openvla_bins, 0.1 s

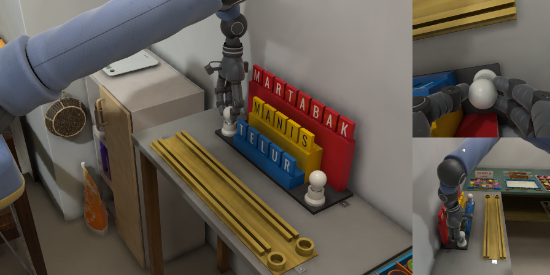R 73 -80 1517, -2 90 43, -32 -41 85, 31, tips 0 -27 176, 15 26 178, -15 28 178. Camera 841, 0 -84 -54

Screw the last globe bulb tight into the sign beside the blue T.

128 128 128 128 136 133 27 128 128 128 128 128 128 128 128 128
